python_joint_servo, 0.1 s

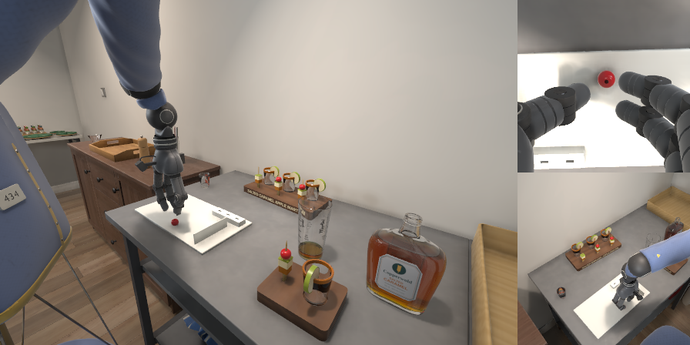R joints 130 23 -108 134 -63 25 85, 496 -10 79, 0 1 -100, -45 89 0, 25, tips 0 -25 177, 15 23 178, -15 23 178. Torso joints 447. Base. Camera 529 -701 401, 31 90 -32, 95 -32 1
arm.servo_j([2.277, 0.398, -1.886, 2.340, -1.093, 0.439, 1.483])
arm.gripper.move(0.025)
arm.move_thumb(0.000, -0.025, 0.177)
arm.move_index(0.015, 0.023, 0.178)
arm.move_middle(-0.015, 0.023, 0.178)
torso.move(0.447)
base.move(0.000, 0.000, 0.000)

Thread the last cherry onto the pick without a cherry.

arm.servo_j([2.236, 0.385, -1.904, 2.345, -1.090, 0.387, 1.487])
arm.move_thumb(0.000, -0.024, 0.176)
arm.move_index(0.015, 0.022, 0.178)
